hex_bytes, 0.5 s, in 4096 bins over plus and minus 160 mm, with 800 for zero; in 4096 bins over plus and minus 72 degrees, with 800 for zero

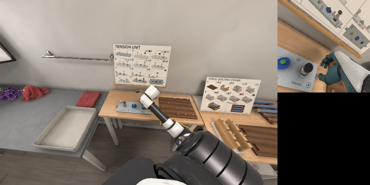R 99 579 529, 0 100 0, 26 0 97, 22, tips 15 28 124, 24 65 125, 6 66 125, -9 40 65, -22 39 59. Base. Head -37 41. Camera 1483, 1 67 74, 100 -1 0

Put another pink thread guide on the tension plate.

6D78829788047FA7D5C46800800800800800800800800800800800800800800800800800800800800
